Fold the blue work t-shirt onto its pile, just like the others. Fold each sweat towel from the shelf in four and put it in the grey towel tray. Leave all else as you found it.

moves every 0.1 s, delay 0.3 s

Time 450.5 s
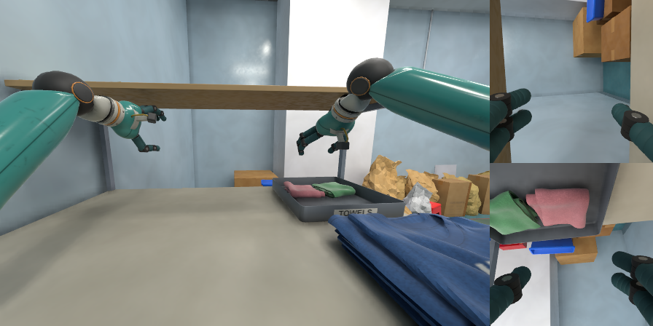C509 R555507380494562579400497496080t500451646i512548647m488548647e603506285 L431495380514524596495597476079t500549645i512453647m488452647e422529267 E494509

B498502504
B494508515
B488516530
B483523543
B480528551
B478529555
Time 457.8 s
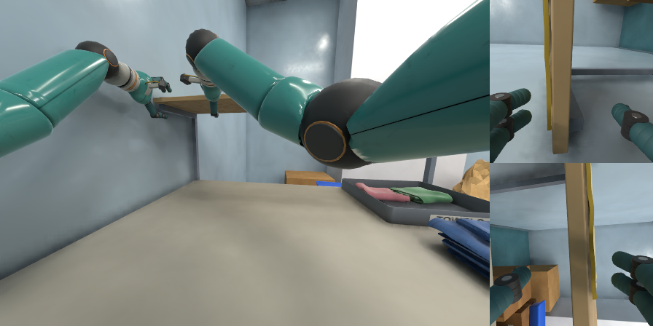C508 R472468400491516598503401516080t500451646i512548647m488548647e526496299 L426470409514517598497599483079t500549645i512453647m488452647e421501289 E494509

R502507510 L502508510
R500506505 L501506505
hold
hold
hold
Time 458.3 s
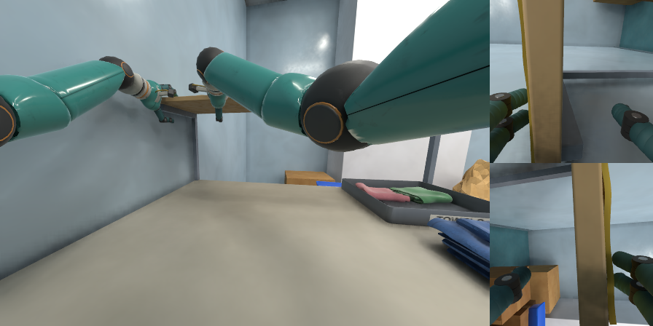C508 R474471407491516598503401516080t500451646i512548647m488548647e526493300 L428473416514517598497599483079t500549645i512453647m488452647e424495292 E494509

hold
R500501500
L500501500
R500501500 L500502500
R500502500 L500502500
L500502500
R500502500 L500502500
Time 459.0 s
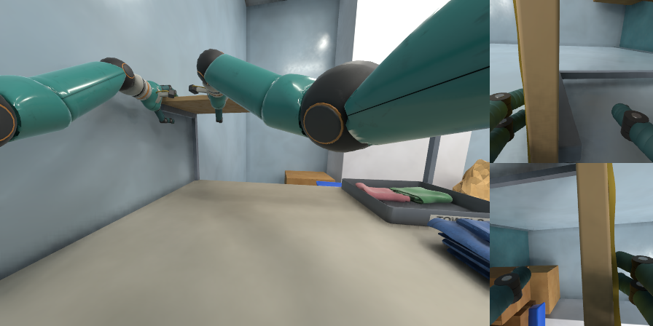C508 R474471407491516598503401516080t500451646i512548647m488548647e526493300 L428474416514517598497599483079t500549645i512453647m488452647e424495292 E494509

R500502500 L500502500
R500502500 L500502500
R500502499m500499500 L500502499
R499501497 L500503497
R499501495m500498500 L499502495
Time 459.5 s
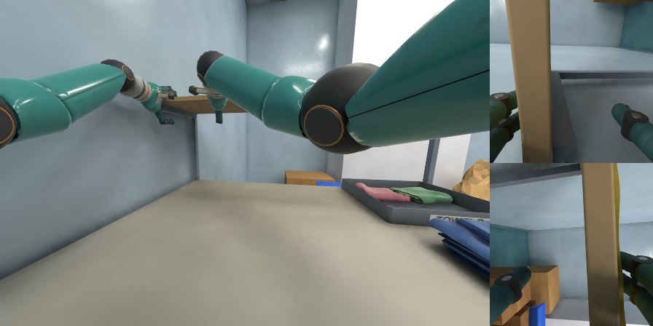C508 R474472407491516598503401516080t500451646i512548647m488549646e526494300 L428474416514517598497599483080t500549645i512452647m488452647e424496292 E494509

R498501494 L498502494m500502500
R498501493i500499499m500497500 L498502493i500503500
R498501492m500496500 L498502492m500503500
R498501492 L498502491i500504500
R498501492i500498500 L498502491m500504500
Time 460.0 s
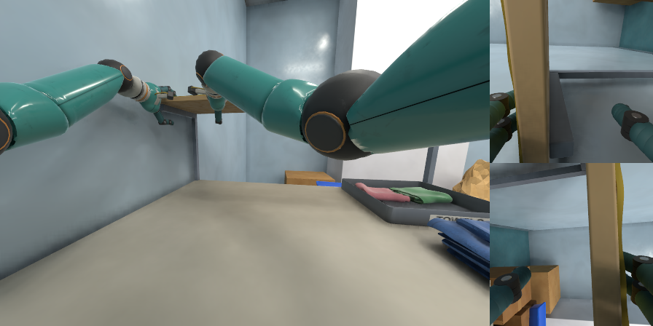C508 R473473405491516598503401516081t500451646i512549647m488550646e526496299 L427475414514517598497599483082t500549645i512450647m488450646e423500290 E494509

R498501491m500495500 L497502491i500505500
R499501491m500494501 L497502492m500505500
R499501492 L497502492i500506500
R498501492i500497501 L498502491m500506500
R497501492m500493500 L498502491i500506500
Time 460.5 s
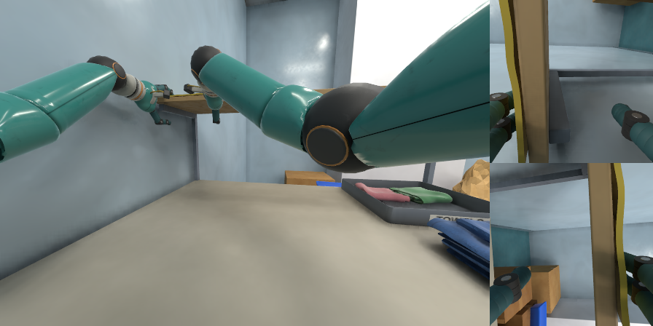C508 R472473400491516598504401516081t500451646i512549646m488550646e526500298 L426475409514517598497599484082t500549645i512450646m488450646e421504288 E494509

R498501492 L497502492i500507500
R498501493 L497502492
R498501494m500493500 L498502493m500506500
R498502495 L498503495i500507500
R499502496 L498502496
